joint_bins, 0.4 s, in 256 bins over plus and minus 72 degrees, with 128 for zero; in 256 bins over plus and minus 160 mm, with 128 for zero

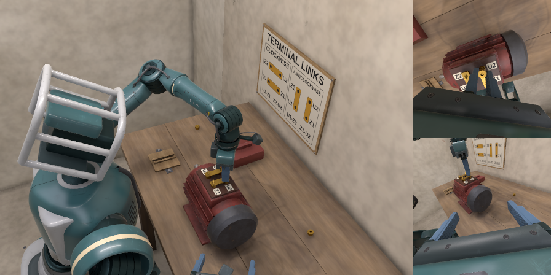R joints -38 49 69 138 -55 69 -39, 297 -291 229, 57 75 -34, 81 -58 7, 110. L joints 120 11 -100 86 -61 88 40, 429 -14 216, 0 -1 -100, -53 -85 0, 18. Torso joints 259. Base. Camera 37 -758 1074, 31 70 -65, 92 -40 0

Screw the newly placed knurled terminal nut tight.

128 128 128 128 128 128 128 255 121 129 138 127 120 135 46 0 127 128 128 128
